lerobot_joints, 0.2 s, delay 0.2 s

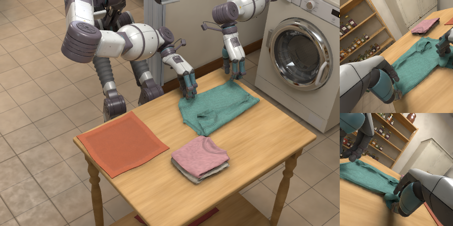R joints 137 22 -117 138 -156 99 -58, 602 47 831, 43 1 -90, 90 3 43, 27, tips 21 34 153, 30 82 154, 6 82 154. L joints 101 72 -63 140 53 -83 68, 595 253 863, 0 0 -100, -100 -3 0, 28, tips 21 -33 154, 30 -82 155, 6 -82 154. Torso joints 282. Base. Camera 1913 -742 2073, -66 36 -66, 45 89 3
{"right_j1.pos": 136.8, "right_j2.pos": 21.8, "right_j3.pos": -117.0, "right_j4.pos": 138.2, "right_j5.pos": -155.8, "right_j6.pos": 99.5, "right_j7.pos": -58.5, "right_grip.pos": 23, "right_thumb_x.pos": 20.8, "right_thumb_y.pos": 34.1, "right_thumb_z.pos": 153.4, "right_index_x.pos": 29.6, "right_index_y.pos": 81.7, "right_index_z.pos": 154.3, "right_middle_x.pos": 6.1, "right_middle_y.pos": 82.1, "right_middle_z.pos": 154.5, "left_j1.pos": 101.3, "left_j2.pos": 72.0, "left_j3.pos": -63.4, "left_j4.pos": 140.0, "left_j5.pos": 53.2, "left_j6.pos": -83.0, "left_j7.pos": 67.5, "left_grip.pos": 24, "left_thumb_x.pos": 21.0, "left_thumb_y.pos": -33.5, "left_thumb_z.pos": 153.6, "left_index_x.pos": 29.6, "left_index_y.pos": -81.9, "left_index_z.pos": 154.8, "left_middle_x.pos": 6.1, "left_middle_y.pos": -81.9, "left_middle_z.pos": 154.3, "t1.pos": 281.8, "forward.pos": 0.0, "left.pos": 0.0, "turn_left.pos": 0.0}

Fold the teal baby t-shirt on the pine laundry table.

{"right_j1.pos": 136.7, "right_j2.pos": 21.9, "right_j3.pos": -116.8, "right_j4.pos": 138.4, "right_j5.pos": -154.9, "right_j6.pos": 99.8, "right_j7.pos": -58.5, "right_grip.pos": 24, "right_thumb_x.pos": 21.0, "right_thumb_y.pos": 33.8, "right_thumb_z.pos": 153.4, "right_index_x.pos": 29.5, "right_index_y.pos": 81.7, "right_index_z.pos": 154.2, "right_middle_x.pos": 6.1, "right_middle_y.pos": 82.2, "right_middle_z.pos": 154.4, "left_j1.pos": 101.3, "left_j2.pos": 72.0, "left_j3.pos": -63.4, "left_j4.pos": 139.9, "left_j5.pos": 53.2, "left_j6.pos": -83.0, "left_j7.pos": 67.5, "left_grip.pos": 24, "left_thumb_x.pos": 21.2, "left_thumb_y.pos": -33.4, "left_thumb_z.pos": 153.6, "left_index_x.pos": 29.6, "left_index_y.pos": -82.0, "left_index_z.pos": 154.8, "left_middle_x.pos": 6.1, "left_middle_y.pos": -82.8, "left_middle_z.pos": 155.1, "t1.pos": 281.7, "forward.pos": 0.0, "left.pos": 0.0, "turn_left.pos": 0.0}
